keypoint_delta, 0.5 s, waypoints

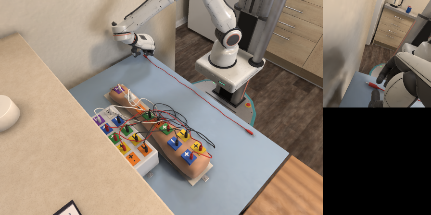R -144 820 1057, -14 96 22, 84 0 55, 8, tips 25 45 155, 25 88 156, 9 62 106, -14 57 94, -30 55 85. Base. Camera 860, -3 79 62, 100 3 0

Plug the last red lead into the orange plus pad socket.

R517530516504499503496499498t499500500i500499500m500500500r500500500l500500500 B500500500
